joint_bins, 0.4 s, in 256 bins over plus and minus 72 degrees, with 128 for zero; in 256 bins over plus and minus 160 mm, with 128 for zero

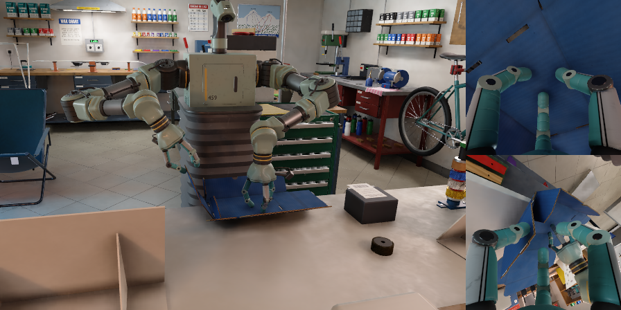R joints 59 62 -63 125 115 -78 -15, 401 -176 993, 7 56 -83, -9 83 55, 42, tips 0 -29 146, 25 14 146, -25 14 147. L joints 87 15 -113 90 108 -78 -81, 488 41 867, 0 0 -100, 100 0 0, 40, tips 0 28 146, 24 -14 146, -24 -14 146. Torso joints 425. Base. Camera 1543 -328 1393, -92 24 -30, 24 97 2

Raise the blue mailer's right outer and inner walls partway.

141 99 113 128 115 114 166 75 128 128 128 128 128 128 128 128 128 128 128 128 128 128 128 128 93 128 128 128 128 128 128 128 128 129 128 128 128 128
